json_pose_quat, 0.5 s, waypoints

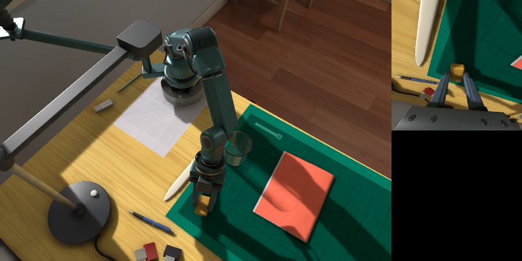R 413 0 34, 34 -15 -93, 41 91 0, 32. Camera 611 -32 791, -49 5 -87, 15 99 -2
{"arm": {"position": [0.413, 0.000, 0.034], "rotation": [0.184, 0.205, 0.960, -0.041], "gripper": 0.032}}

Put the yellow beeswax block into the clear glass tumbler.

{"arm": {"position": [0.346, 0.060, 0.130], "rotation": [0.093, 0.066, 0.993, -0.019], "gripper": 0.029}}
